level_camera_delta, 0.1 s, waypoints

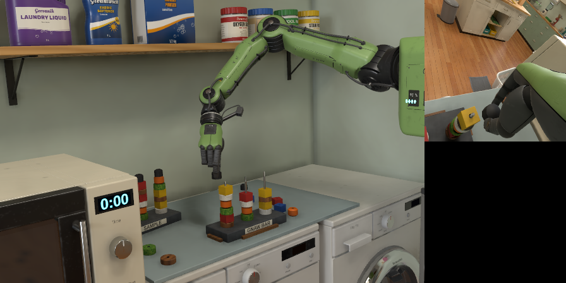R -3 306 1288, 0 100 1, -12 1 -99, 12, tips 15 26 124, 15 63 125, 7 44 63, -10 42 56. Base. Camera 508, -1 17 99, 100 5 0

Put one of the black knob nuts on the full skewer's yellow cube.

R498500500499500500488t501516496i502485495m500500501r500500500 B500500500
